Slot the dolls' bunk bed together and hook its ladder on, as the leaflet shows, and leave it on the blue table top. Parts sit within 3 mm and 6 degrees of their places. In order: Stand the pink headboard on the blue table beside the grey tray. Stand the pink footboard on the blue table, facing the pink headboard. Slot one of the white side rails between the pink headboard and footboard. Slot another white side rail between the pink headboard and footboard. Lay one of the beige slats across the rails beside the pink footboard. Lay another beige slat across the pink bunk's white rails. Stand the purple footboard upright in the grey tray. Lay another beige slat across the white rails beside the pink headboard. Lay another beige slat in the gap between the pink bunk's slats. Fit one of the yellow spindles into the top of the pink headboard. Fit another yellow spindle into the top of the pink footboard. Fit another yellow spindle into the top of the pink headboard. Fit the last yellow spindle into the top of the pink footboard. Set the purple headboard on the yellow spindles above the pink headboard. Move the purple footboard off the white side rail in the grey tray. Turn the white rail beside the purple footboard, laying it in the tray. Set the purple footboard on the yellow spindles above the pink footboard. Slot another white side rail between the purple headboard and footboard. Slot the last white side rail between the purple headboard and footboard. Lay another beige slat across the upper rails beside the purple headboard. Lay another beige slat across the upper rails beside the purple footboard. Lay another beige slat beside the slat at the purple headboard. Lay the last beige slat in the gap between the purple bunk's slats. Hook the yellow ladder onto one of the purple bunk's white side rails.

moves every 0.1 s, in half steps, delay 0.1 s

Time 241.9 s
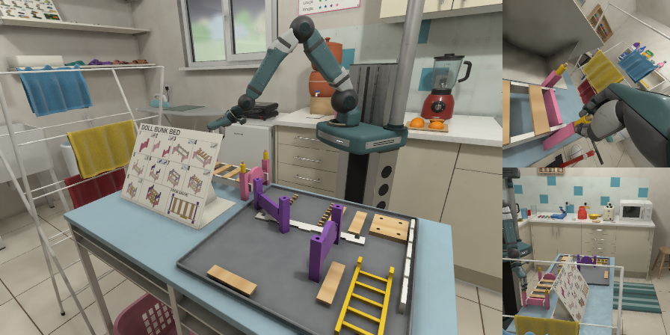C522 R455582530476597504403477492014t515533624i521561625m504562626e552471536

Rt500492500m500507499
Rt500495500i500503501m500504500
Rm501500500
Ri500499500
Rm500499500
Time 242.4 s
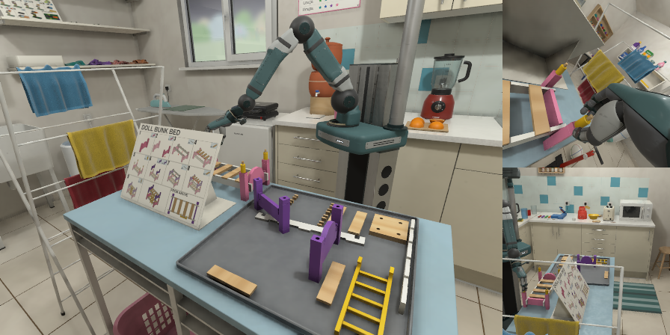C522 R455582530476597504403477492028t515525624i521568625m504569626e552471536

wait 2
R500476500t500493500i500507500m500507500
R501452498
R506452492503494499500
R512466483508488497500
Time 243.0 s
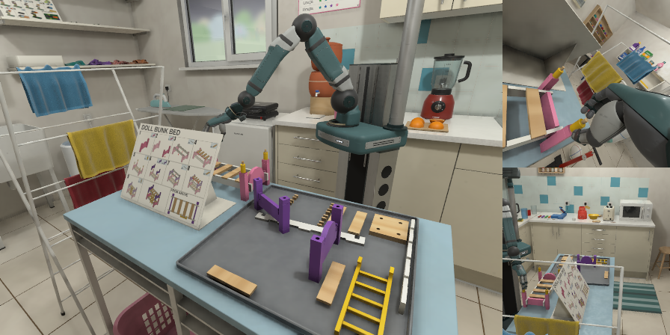C522 R455576530476597504403477492040t515519624i521574625m504575626e557467536

R519480471513482495500
R526490459518476494500
R531496452520472493500
R532496451520470493500
